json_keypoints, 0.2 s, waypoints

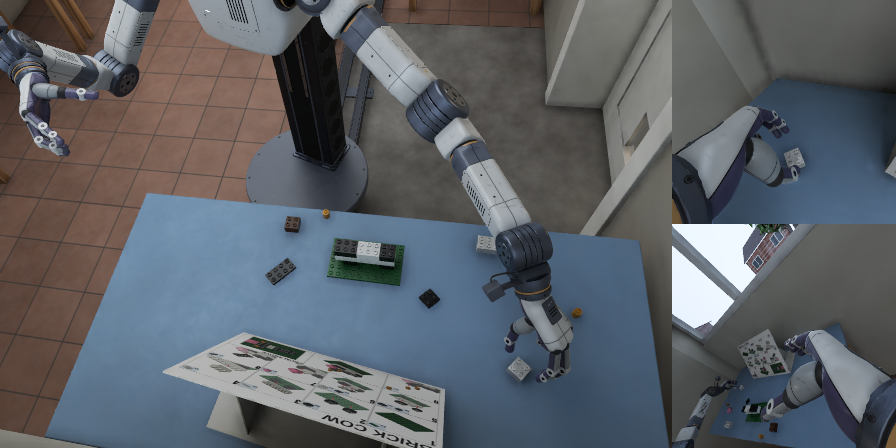R 539 -48 341, -19 96 -19, 98 19 -3, 96, tips 15 -12 123, 21 106 124, 4 106 125, -13 107 122, -28 104 102. L 496 852 64, 37 -4 -93, -33 -94 -9, 54, tips 15 -12 124, 24 -81 125, 6 -81 125, -10 -40 66, -22 -39 60. Base. Camera 838 742 1002, -40 -31 -86, -48 87 -9
{"right": {"points": [561.1, -163.3, 364.3, 481.5, -58.6, 342.7, 595.5, -37.0, 339.3], "thumb": [14.9, -12.0, 123.1], "index": [21.1, 105.6, 124.2], "middle": [3.9, 106.3, 125.3], "ring": [-12.6, 106.7, 121.6], "little": [-28.1, 104.4, 102.2]}, "left": {"points": [451.1, 857.3, 175.7, 483.5, 817.2, 61.2, 507.6, 886.9, 67.5], "thumb": [15.1, -12.2, 124.3], "index": [24.2, -80.8, 124.9], "middle": [5.9, -81.5, 124.8], "ring": [-10.2, -40.2, 65.9], "little": [-21.6, -38.7, 59.9]}, "base": [0.0, 0.0, 0.000]}

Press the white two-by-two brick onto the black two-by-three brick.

{"right": {"points": [561.1, -163.2, 364.2, 481.5, -58.5, 342.6, 595.4, -36.9, 339.2]}, "left": {"points": [451.1, 857.2, 155.7, 485.0, 821.6, 41.6, 506.1, 882.5, 47.1], "thumb": [15.1, -17.2, 124.3], "index": [24.2, -75.8, 124.9], "middle": [5.9, -77.5, 124.8], "ring": [-10.3, -40.2, 65.9], "little": [-21.3, -38.6, 59.9]}, "base": [-0.7, -0.3, 0.001]}
